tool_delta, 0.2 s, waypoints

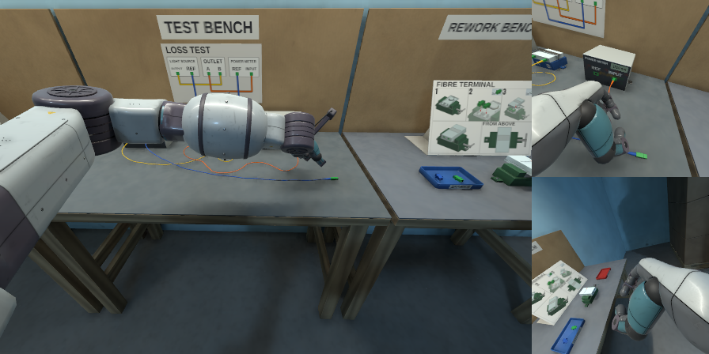R 635 162 221, 6 64 77, 100 0 -7, 9, tips 24 37 133, 26 79 135, 9 54 92. L 170 380 637, 60 77 22, 45 -9 -89, 9, tips 24 -37 133, 26 -80 136, 9 -54 92. Base. Camera 446, 0 58 82, 100 0 0

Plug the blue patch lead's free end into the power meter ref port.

R500500500500500500501t500500500i500500500m500500500 L494522508491501516501t500500500m500500500 B500500500
